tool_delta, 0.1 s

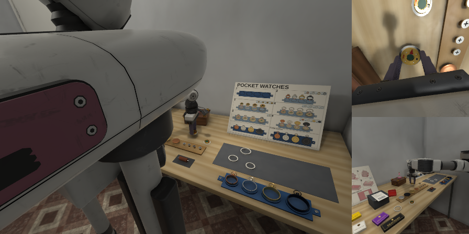R 45 507 814, 0 100 0, -39 0 -92, 44. Base. Camera 548, -5 45 89, 99 11 0

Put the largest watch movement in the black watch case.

R526518470500500491496
